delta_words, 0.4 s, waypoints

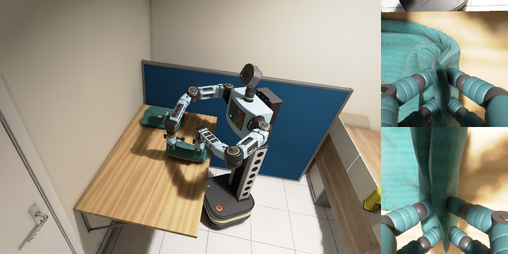R -42 1133 1179, 4 99 16, -19 16 -97, 2, tips 18 -11 128, 19 7 127, -19 10 129, -19 -9 128. L 147 1134 1143, 3 99 15, -19 16 -97, 5, tips 19 7 131, 19 -15 132, -19 -10 132, -19 8 132. Base. Camera 1259, 5 62 78, 100 -8 0

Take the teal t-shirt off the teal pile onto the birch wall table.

R left 5 down 33 near 25 tipnear 4 tipleft 1 close 2t500523487i500468477m500465474r500535474 L left 5 down 33 near 26 tipnear 4 tipleft 1 close 5t500469479i500545466m500543464r500457463 B500500500
